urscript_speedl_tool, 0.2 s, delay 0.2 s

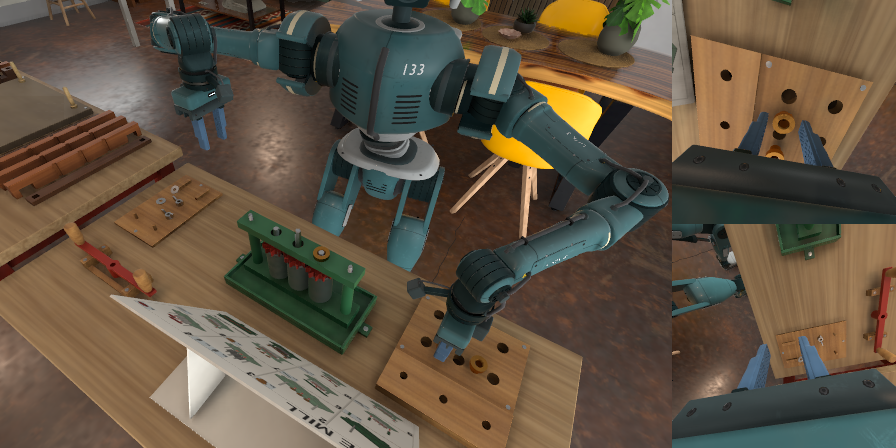R -245 448 682, 0 100 -1, -52 -1 -85, 41. L 232 624 311, 0 100 0, 53 0 85, 44. Base. Camera 1475, 3 72 70, 100 -5 0

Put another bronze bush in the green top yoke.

speedl(in_tool([0.000, 0.000, 0.000, 0.00, 0.00, 0.00]), a=5) # right
rq_move(160) # right
speedl(in_tool([0.000, 0.000, 0.000, 0.00, 0.00, 0.00]), a=5) # left
rq_move(246) # left
set_base([0.000, 0.000, 0.00])
